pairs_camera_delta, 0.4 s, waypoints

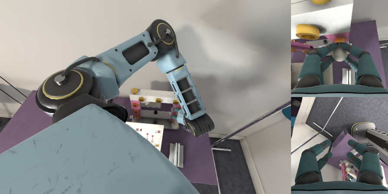R 484 253 337, 0 56 83, -84 45 -31, 39, tips 18 -27 131, 19 28 131, -19 27 131, -19 -27 131. L 180 87 644, -2 -3 100, 97 22 3, 6, tips 20 10 128, 19 -12 129, -19 -17 130, -19 18 130. Base. Head 52 56. Camera 1542, 0 -56 -83

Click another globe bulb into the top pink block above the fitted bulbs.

R: position x=+1 y=-3 z=+3 rotation rx=-0.1 ry=+0.0 rz=+0.0 grip=-1 thumb thumb_x=+0 thumb_y=+0 thumb_z=+0 index index_x=+0 index_y=+0 index_z=+0 middle middle_x=+0 middle_y=+0 middle_z=+0 ring ring_x=+0 ring_y=+0 ring_z=+0 | L: position x=+0 y=+1 z=+0 rotation rx=+0.4 ry=+0.0 rz=-0.1 grip=-6 thumb thumb_x=-1 thumb_y=-18 thumb_z=-9 index index_x=+0 index_y=+29 index_z=-18 middle middle_x=+1 middle_y=+35 middle_z=-20 ring ring_x=+0 ring_y=-34 ring_z=-19 | base forward=+0 left=+0 turn_left=+0.0 | head pan=-0.2 tilt=+0.0
